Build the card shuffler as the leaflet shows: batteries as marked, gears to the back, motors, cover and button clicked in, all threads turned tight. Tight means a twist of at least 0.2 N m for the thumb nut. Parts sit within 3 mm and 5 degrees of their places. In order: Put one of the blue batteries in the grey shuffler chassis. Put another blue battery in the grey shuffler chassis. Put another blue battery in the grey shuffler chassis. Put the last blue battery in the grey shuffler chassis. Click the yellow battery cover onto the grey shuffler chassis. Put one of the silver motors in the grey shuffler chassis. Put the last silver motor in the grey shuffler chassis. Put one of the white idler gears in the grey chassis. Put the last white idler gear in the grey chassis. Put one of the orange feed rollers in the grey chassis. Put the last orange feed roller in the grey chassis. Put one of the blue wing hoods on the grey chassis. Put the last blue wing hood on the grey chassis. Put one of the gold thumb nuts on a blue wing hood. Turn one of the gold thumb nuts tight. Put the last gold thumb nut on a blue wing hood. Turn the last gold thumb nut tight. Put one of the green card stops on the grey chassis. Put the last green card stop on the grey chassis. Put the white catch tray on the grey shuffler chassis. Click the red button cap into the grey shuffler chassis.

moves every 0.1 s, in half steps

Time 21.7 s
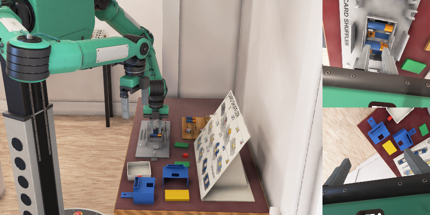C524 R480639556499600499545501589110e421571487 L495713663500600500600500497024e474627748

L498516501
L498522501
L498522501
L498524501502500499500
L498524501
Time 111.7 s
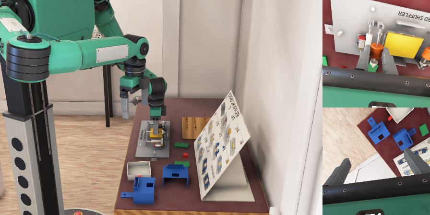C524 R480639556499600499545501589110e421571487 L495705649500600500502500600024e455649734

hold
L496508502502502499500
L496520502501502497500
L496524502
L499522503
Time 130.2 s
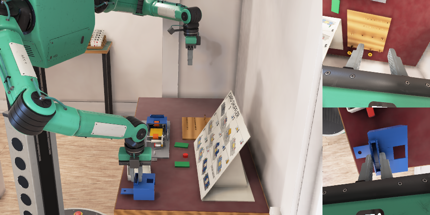C524 R479706556500599510600500501015e415611496 L533642701500600500504500600050e471589772

R509428555498466501500
R517436589497448499500
R521454613497432499500
R521472624498428501500
R520480626500428500500
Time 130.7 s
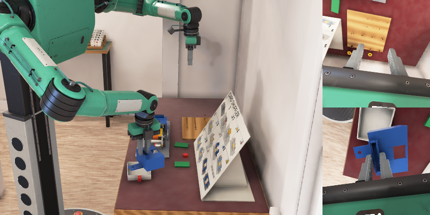C524 R485693583495600507585500553015e433606506 L533642701500600500504500600050e471589772

R519486629499428498500
R518490627499428498500
R517492630502430499500
R517494630502432499500
R514496623500436500500
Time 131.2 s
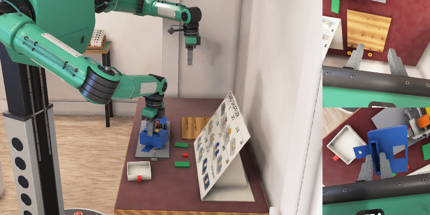C524 R491691618491600503535500594015e454606535 L533642701500600500504500600050e471589772

R512496613500442500500
R508498588500456500500
R504500559500470500500
R501504532502482499500
R499506518502490499500
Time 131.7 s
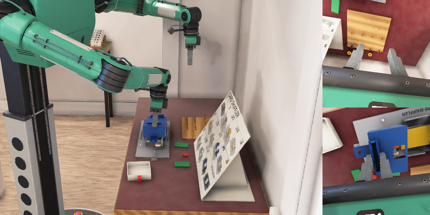C524 R493692636490600500504500600015e461606556 L532642701500600500504500600050e471589772

R498506505
R498504501
R497502499500500500500
R497498499
hold
hold
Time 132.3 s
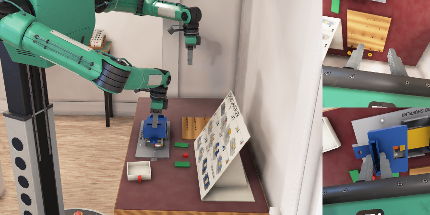C524 R493693637490599500503500600015e461607557 L533642701500600500504500600050e471589772

R500504500501498502500
R505514502502498504500
R503532503
R500546500
R497544499
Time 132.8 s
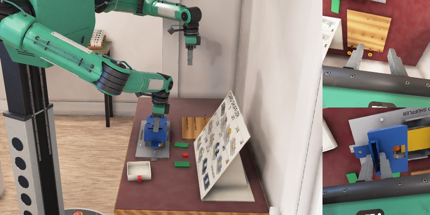C524 R494700637488599501502500600015e460610561 L533642701500600500504500600050e471589772

R497532499
R497520499
R497512499
R497506499
R497504499
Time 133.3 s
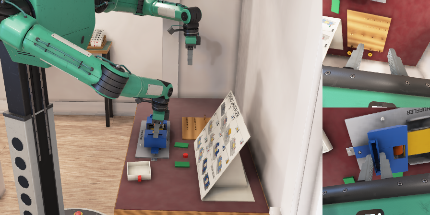C524 R494706637488599501502500600015e458613563 L532642701500600500504500600050e471589772

hold
hold
hold
R497504499
R497510499
R497510499
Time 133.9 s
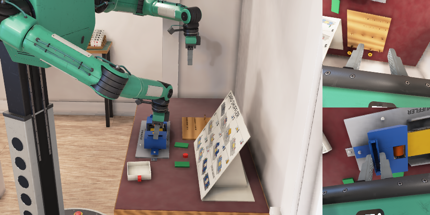C524 R494708637488599501502500600015e458614563 L532642701500600500504500600050e471589772

R497508499
R497506499
hold
hold
R499502498500500500510
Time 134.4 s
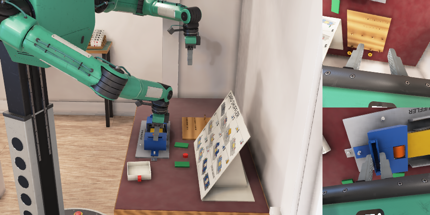C524 R494709637488599500502500600015e457615564 L532642701500600500504500600050e471589772

R499502498500500500507
hold
hold
R496488500 L496490500
R496472500 L496478500
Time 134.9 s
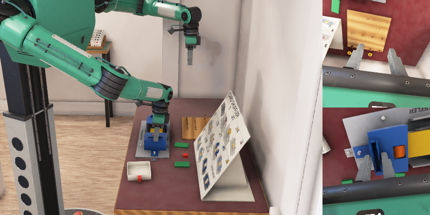C524 R494709637488599500502500600022e458615564 L532642701500600500504500600050e471588772

R492450486500502500500 L502480499
R481428460500506500500 L513498501499498498500
R471420434499512498528 L532526499501496497500
R462422412497516499500 L550558500500494496500
R456432399497518499500 L565580500500492496500
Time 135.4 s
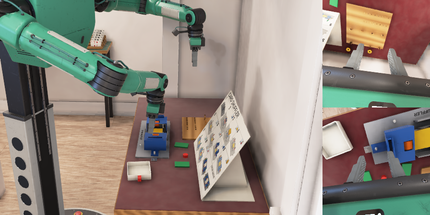C524 R489692625490599500510501600050e459604545 L540646702502600500501500600050e475588770

R453440396497520499500 L569596498500490496500
R452444394497522499500 L571600497500490496490
R449448393497522499500 L569600498500490496500
R448448390499524498500 L570602496500490496500
R449450389499524498500 L569602494503490497500
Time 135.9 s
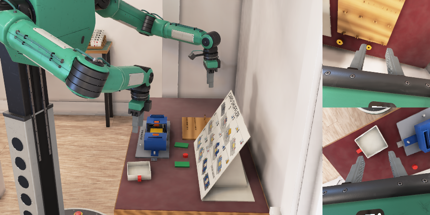C524 R476677597492600501529501596050e447593514 L560672701504600500491500600040e481612755

R449452389497522499500 L569602494501490497500
R448452392497522499500 L569600494501488497500
R448450392499524498500 L567600495501488497500
R448450392499524498500 L563596494501490497500
R448452392499524498500 L551582493501490497500
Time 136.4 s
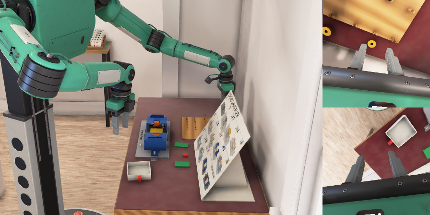C524 R463663568495600501549501587050e423582489 L580699699505600501482500598040e491626733

R448450390497526499500 L537562495500492500500
R449450393497526499500 L520540496
R447450394498526496500 L508526499500498500500
R448452396498524496500 L500516500501498497500
R450452400498524496500e374462476 L497508499
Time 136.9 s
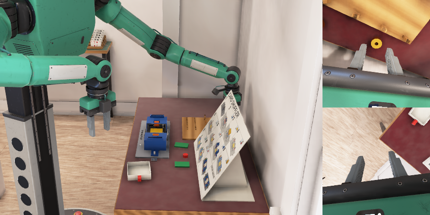C524 R450650540498600501568500573050e388572475 L586710698505600501477500597040e496629721

R458458414498520496500e392472488 L497504499
R470470437497516499500e423486494 L500500500500500500500
R480482459497510499500e454494500
R490492476499506498500
R493498490500504500500
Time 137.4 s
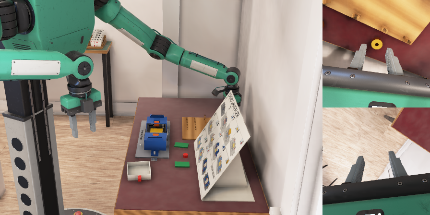C524 R442643524501600500577499563050e367568473 L586710698505600501477500597040e496629720

R494504496 L496498502
hold
R498502501
hold
hold
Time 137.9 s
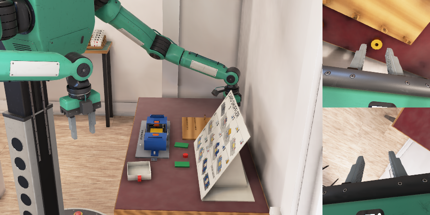C524 R442644524500600500578500563050e367568473 L586710698505600501477500597040e496629720

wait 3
L498498501
R497498503
hold
R498500501
hold
L498500501
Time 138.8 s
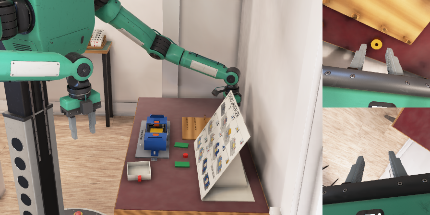C524 R442644524500600500578500563050e367568473 L586711698505600501477500597040e496629720

L501512502
L501526502
R498498501 L500534500
L498532501
L499524503
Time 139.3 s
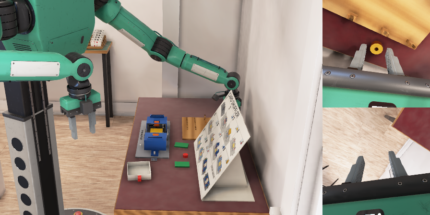C524 R442644524500600500578500563050e367568473 L587717699505600501477500597040e498630715

L498514501
L496506502
L496502502500500500460
L498500501
hold
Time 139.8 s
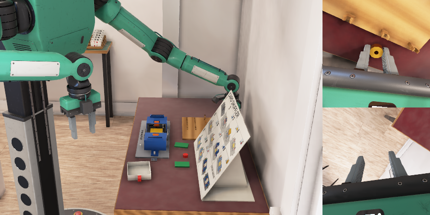C524 R442644524500600500578500563050e367568473 L587720699505600501477500597024e499630713

hold
L497496499
L497482499
L495464502500498500500
L477438503499488498500
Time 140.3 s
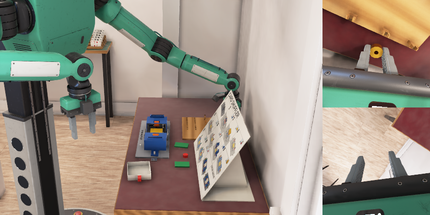C524 R442644524500600500578500563050e367568473 L587717699505600501477500597024e498630716

L455422502499478498500
L422430506499462498500
L393448505499450498500e426500596
L378470505499444498500
L372484508500442500500
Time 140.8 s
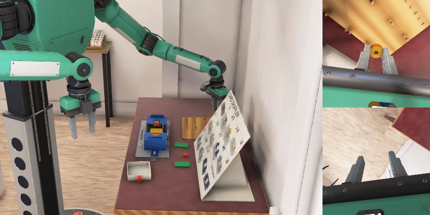C524 R442644524500600500578500563050e367568473 L565702700507600504444501583024e480630741

L371494508498444501500
L372498508498446501500
L371502508499446503500
L371506508501448502500
L371508508500450500500
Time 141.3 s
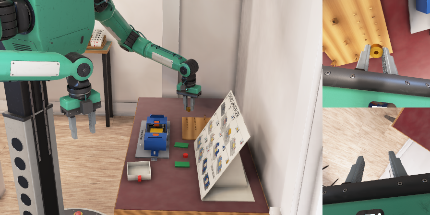C524 R442644524500600500578500563050e367568473 L531702702504600506411501546024e456630756

L372508508498452501500e408500529
L381510506499454503500e412498523
L389510507499460503500
L415508504498470501500
L441508504500480500500
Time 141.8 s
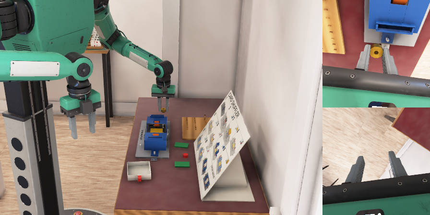C524 R442644524500600500578500563050e367568473 L502705704501600505400500509024e432630762

L464508503500488500500
L481508502500494500500
L492506501
L496504502
L498502501
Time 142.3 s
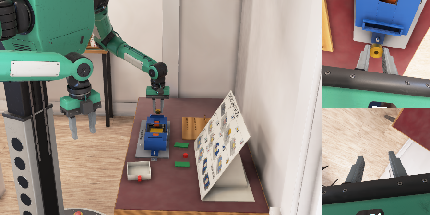C524 R442644524500600500578500563050e367568473 L497707705501600505400500503024e428630761

hold
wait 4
L500500500
hold
hold
hold
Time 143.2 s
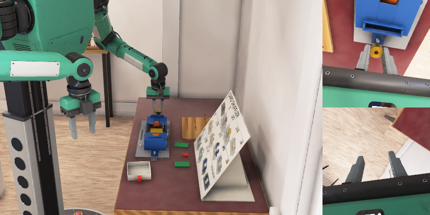C524 R442644524500600500578500563050e367568473 L497707704501600505400500503024e428630761

L496512500
L493526499
L493534499
L497536499
L498530501
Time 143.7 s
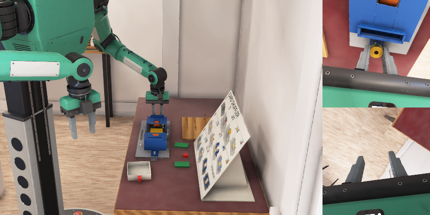C524 R442644524500600500578500563050e367568473 L496714704500600505400500503024e427633759

L498518501
L498508501
L498506501500504500500e510498502
L498506501500528500500e522484516
L498506501500556500500
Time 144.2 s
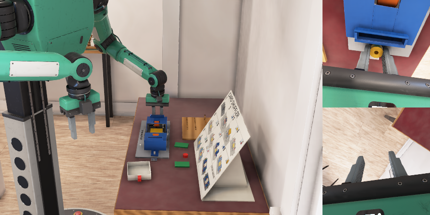C524 R442644524500600500578500563050e367568473 L496716704501600505401500511024e429633759

L498506501500584500500
L500506500500604500500
L500506500500612500500
L499506498500614500500
L499504498500614500500
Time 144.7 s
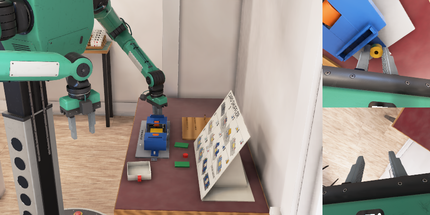C524 R442644524500600500578500563050e367568473 L496716704505600503448500585024e444618768

L497504499500614500500
L497504499500614500500
L497504499501616502500
L497504499500614500500
L497504499500614500500
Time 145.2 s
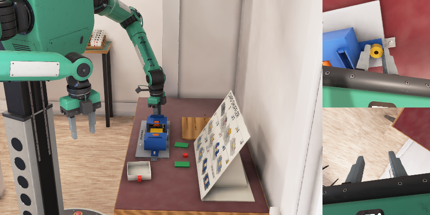C524 R442644524500600500578500563050e367568473 L496717704505600497547500588024e460605771

L499504498500614500500
L500504500500614500500
L500504500500614500500
L500504500502614499500
L500504500502614499500
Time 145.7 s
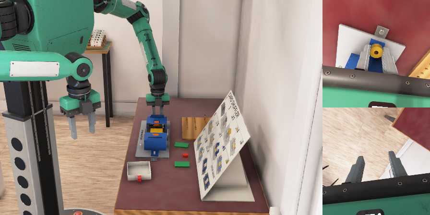C524 R442644524500600500578500563050e367568473 L496717704500600495600500503024e468599770

L500504500500614500500
L500504500499614498500
L501504502499614498500
L503504501500612500500
L503504501499612498500
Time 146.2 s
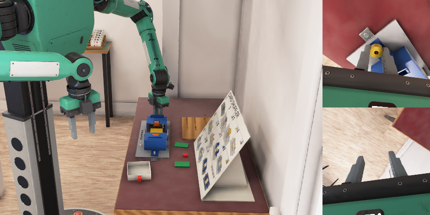C524 R442644524500600500578500563050e367568473 L496717704495600498554501416024e473598768

L502504499499614498500
L504504498499614498500
L504504498499614498500
L504504498499612498500
L504504498499606498500
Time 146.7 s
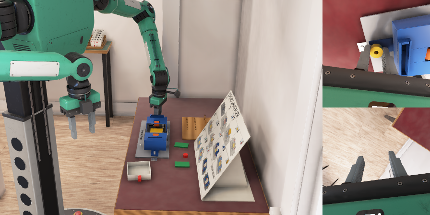C524 R442644524500600500578500563050e367568473 L496717705495600503454500411024e476598766

L504504498499590498500
L504504498499556498500
L503504497499522498500
hold
hold
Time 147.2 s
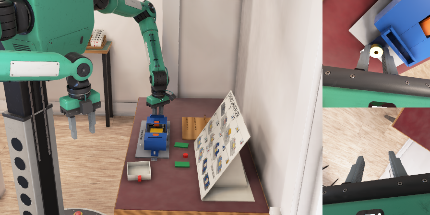C524 R442644524500600500578500563050e367568473 L496717705497600505421500438024e477597765

L503504497500500500510
L503504497500500500507
hold
L498498501499500498500
L496498502499492498500
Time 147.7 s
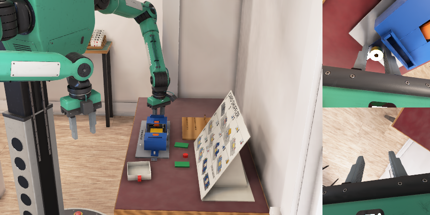C524 R442644524500600500578500563050e367568473 L496718704496600505421500438031e477598765

L496496502497454497500
L496496502496412495500
L495498502498392495500
L496498502498388495500
L498498501498386496500
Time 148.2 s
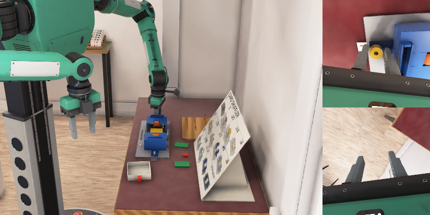C524 R442644524500600500578500563050e367568473 L496717704499600500485500401031e475597767

L498498501499386498500
L498498501499386498500
L498498501500386500500
L497500499500388500500
L498500501500386500500
